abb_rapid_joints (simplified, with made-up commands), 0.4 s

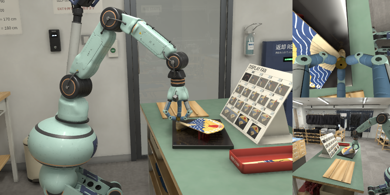R joints 33 20 97 8 53 -168, 407 -269 67, 1 0 -100, -65 76 -1, 22, tips 0 -19 132, 16 10 132, -16 9 132. Torso joints 164. Base. Camera 115 -1495 452, 12 97 -22, 99 -13 -3
MoveAbsJ [33.3,20.3,97.2,7.9,53.0,-167.7], v10, fine, tool0;
g_MoveTo 22.1;
Set_thumb [0.0,-19.4,132.3];
Set_index [16.3,9.7,132.2];
Set_middle [-16.2,9.4,132.1];
Set_torso [163.5];
Set_base [0.0,0.0,0.0];

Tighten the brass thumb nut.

MoveAbsJ [33.1,20.2,97.3,7.7,52.9,-150.0], v10, fine, tool0;
g_MoveTo 3.7;
Set_thumb [0.0,-12.9,128.7];
Set_index [8.5,5.0,126.8];
Set_middle [-8.4,5.1,126.9];
Set_base [0.0,-0.1,0.0];
